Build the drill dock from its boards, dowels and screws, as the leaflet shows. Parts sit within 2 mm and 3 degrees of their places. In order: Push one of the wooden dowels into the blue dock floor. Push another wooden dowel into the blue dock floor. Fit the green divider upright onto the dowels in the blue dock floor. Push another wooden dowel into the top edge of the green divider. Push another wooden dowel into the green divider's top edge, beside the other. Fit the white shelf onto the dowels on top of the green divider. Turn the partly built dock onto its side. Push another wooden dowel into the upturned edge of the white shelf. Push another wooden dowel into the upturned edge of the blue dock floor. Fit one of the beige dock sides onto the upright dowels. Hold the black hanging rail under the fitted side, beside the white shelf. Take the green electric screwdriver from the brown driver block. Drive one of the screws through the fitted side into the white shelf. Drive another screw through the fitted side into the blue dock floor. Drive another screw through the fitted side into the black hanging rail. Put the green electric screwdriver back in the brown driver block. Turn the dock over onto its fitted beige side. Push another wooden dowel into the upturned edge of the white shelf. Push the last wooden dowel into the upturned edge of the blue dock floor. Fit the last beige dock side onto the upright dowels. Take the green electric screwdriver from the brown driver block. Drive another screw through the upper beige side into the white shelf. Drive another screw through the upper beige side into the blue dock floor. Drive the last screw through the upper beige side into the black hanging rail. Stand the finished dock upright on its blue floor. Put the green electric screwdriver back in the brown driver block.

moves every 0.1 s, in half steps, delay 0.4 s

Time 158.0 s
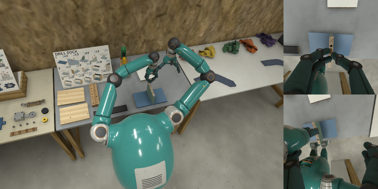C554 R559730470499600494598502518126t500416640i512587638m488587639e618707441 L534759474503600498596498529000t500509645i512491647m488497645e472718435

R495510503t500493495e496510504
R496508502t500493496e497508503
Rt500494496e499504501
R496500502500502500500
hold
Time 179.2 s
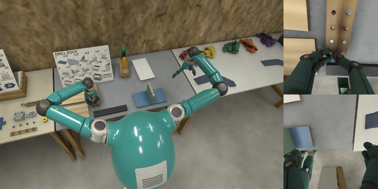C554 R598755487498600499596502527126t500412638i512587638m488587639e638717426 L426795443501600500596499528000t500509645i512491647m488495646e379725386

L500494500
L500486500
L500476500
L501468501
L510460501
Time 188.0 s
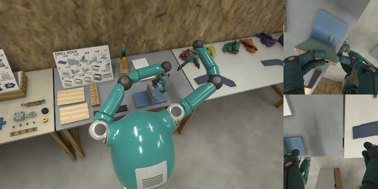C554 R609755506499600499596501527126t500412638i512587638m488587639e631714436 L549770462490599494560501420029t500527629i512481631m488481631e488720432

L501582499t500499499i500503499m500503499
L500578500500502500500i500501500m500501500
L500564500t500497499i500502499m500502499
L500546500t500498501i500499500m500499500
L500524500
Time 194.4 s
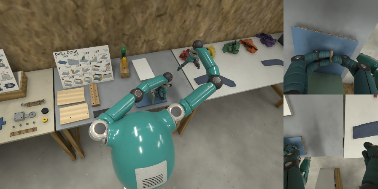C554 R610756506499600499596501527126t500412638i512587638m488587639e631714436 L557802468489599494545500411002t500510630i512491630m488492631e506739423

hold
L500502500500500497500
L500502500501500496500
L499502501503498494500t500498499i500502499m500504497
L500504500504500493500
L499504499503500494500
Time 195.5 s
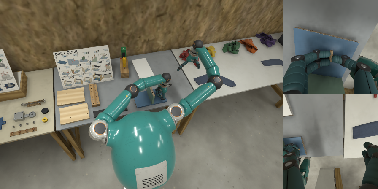C554 R609755506499600499596502527126t500412638i512587638m488587639e631714436 L557803468495600497545500411002t500510630i512491630m488492631e499736429

Lt500500501i500501500m500501500
Lt500502500i500498500m500498500
Lt500503500i500497500m500497500
Lt500505500i500495500m500495500
Lt500505500i500494500m500493500
Lt500504500i500496501m500495500
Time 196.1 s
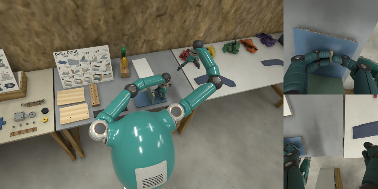C554 R609755506499600499596502527126t500412638i512587638m488587639e631714436 L557803468496600498545500411002t500511630i512491630m488492631e498735429

Lt500503500i500497501
hold
hold
Lt500499500
Lt500499500
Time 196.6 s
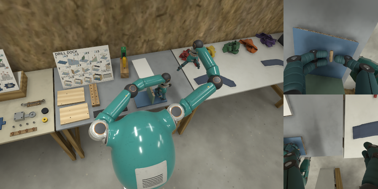C554 R609755506499600499596502527126t500412638i512587638m488587639e631714436 L557803468496600497545500411014t500517629i512485630m488485631e498735429

Li500499501
Li500498501
hold
L500494500
L500482500
L499478499501492499500i500500499
L497482497501478499500i500501500
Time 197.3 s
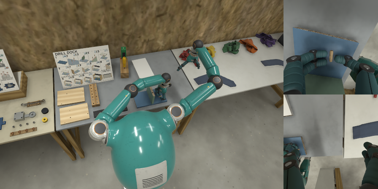C554 R609755506499600499596502527126t500412638i512587638m488587639e631714436 L557803468496600497545500411015t500517629i512484630m488484631e498735429

L497488495501468499500
L497494495501464499500
L495496493503464497500
L495496493503464497500
L495496493501468499500
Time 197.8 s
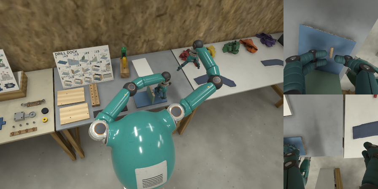C554 R609755506499600499596502527126t500412638i512587638m488587639e631714436 L557799468497600498554500416016t500517629i512484631m488484631e496732430

L497498495501470499500
L497498497501476499500
L499498499501482499500
L499498499501490499500
hold
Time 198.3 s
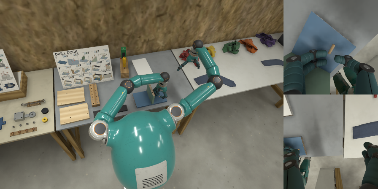C554 R609755506499600499596502527126t500412638i512587638m488587639e631714436 L556798466499600499578500438015t500517629i512484631m488484631e491729432

hold
hold
L500506500
L500514500499500501500
L499520501
L499522501499502501500
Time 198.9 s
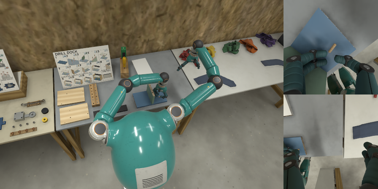C554 R609755506499600499596502527126t500412638i512587638m488587639e631714436 L556797466501600500585500447015t500517629i512484631m488484631e489728433

L499518501
L501510501
L501504501
L500502500
hold
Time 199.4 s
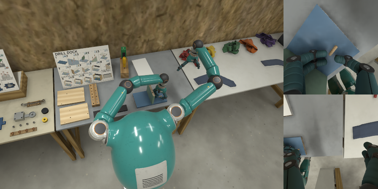C554 R609755506499600499596502527126t500412638i512587638m488587639e631714436 L555802466499600499585500447015t500517629i512484631m488484631e490730433

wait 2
L500502500
hold
L500502500
L500502500
L500504500
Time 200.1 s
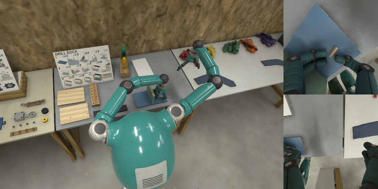C554 R609755506499600499596502527126t500412638i512587638m488587639e631714436 L556803466499600499585500447015t500517629i512484631m488484631e490731433

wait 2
Lt500496500i500504500m500504500
Lt500495500i500505500m500505500
Lm500505500
Lt500496500i500505500m500505500
Li500505500m500505500
Lt500497500m500505500
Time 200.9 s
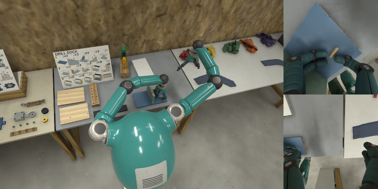C554 R609755506499600499596502527126t500412638i512587638m488587639e631714436 L555803466499600500585500447012t500515629i512486630m488486631e490732433

Lt500497500i500504500m500505500
Lt500501500i500501500m500499500
L500504500t500499499i500501499m500500499
hold
L500502500t500498499i500502499m500502499
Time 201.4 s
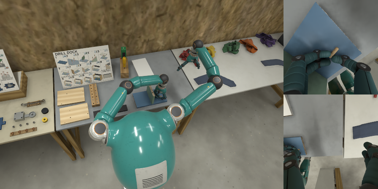C554 R609755506499600499596502527126t500412638i512587638m488587639e631714436 L556803466500600499585500447000t500510629i512492630m488493630e490732433

Li500502500
hold
hold
hold
hold
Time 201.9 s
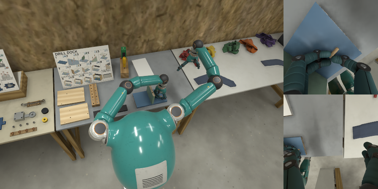C554 R609755506499600499596502527126t500412638i512587638m488587639e631714436 L556803466500600499585500447000t500510629i512492630m488494629e490732433

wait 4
L500494500
L500488500
L500482500
L500480500
L500482500
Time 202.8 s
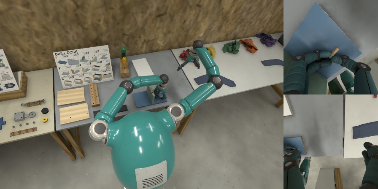C554 R609755506499600499596502527126t500412638i512587638m488587639e631714436 L555803466499600499585500447000t500510629i512493630m488495629e490732433

L500482500
L500482500
L500484500
L500490500
hold
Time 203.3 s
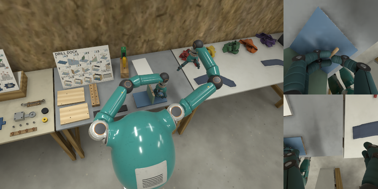C554 R609755506499600499596502527126t500412638i512587638m488587639e631714436 L556799466500600499585500447000t500510629i512493630m488495629e490729433

hold
hold
L500482500
L500462500
L500442500i500503498
L500428500
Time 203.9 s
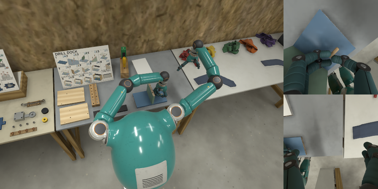C554 R609755506499600499596502527126t500412638i512587638m488587639e631714436 L555796466500600499585500447000t500510629i512493630m488495629e490727433

L500416500
L499416501
L486426506
L467442513
L442464523
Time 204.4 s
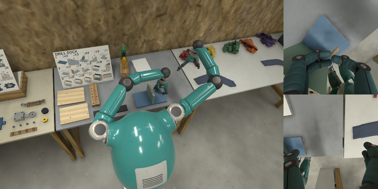C554 R609755506499600499596502527126t500412638i512587638m488587639e631714436 L556784466500600500585500447000t500510629i512493630m488495629e490721432

L428480529
L420488533
L417488533
L417490533
L420490533
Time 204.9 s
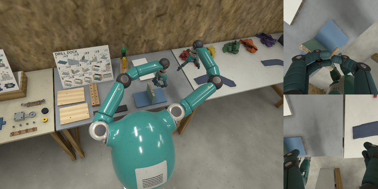C554 R609755506499600499596502527126t500412638i512587638m488587639e631714436 L549766469500600500585500447000t500510629i512493630m488495629e484712432

L426490528
L438490525
L453494520
L468496512
L483498507e490492496
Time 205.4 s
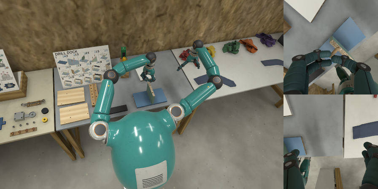C554 R609755506499600499596502527126t500412638i512587638m488587639e631714436 L526763478500600500585500447000t500510629i512493630m488495629e465710436

hold
hold
hold
B500501499
B497504493
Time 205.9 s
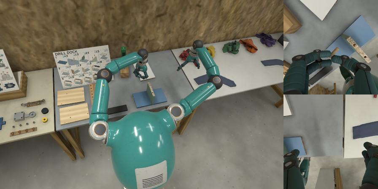C554 R609755506499600499596502527126t500412638i512587638m488587639e631714436 L515761483500600499585500447000t500510629i512493630m488495629e457709436

B491512481
B485520468
B480527458
B478530452
B477531450
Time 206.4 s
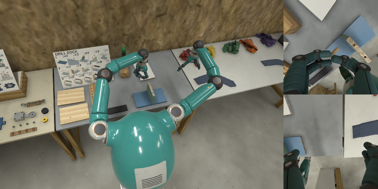C554 R611756504499600499597502525126t500412638i512587638m488587639e631714434 L516762482499600499584500446000t500510629i512493630m488495629e457709436

B479529453
B482525461
B487518471
B493509484
hold
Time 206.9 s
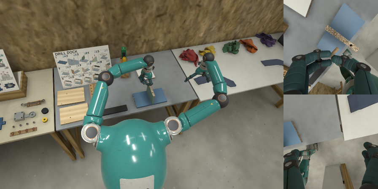C554 R622755471498600500600502509126t500412638i512587638m488587639e631714402 L525761466499600500573500432000t500510629i512493630m488495629e460709431

hold
hold
hold
hold
hold
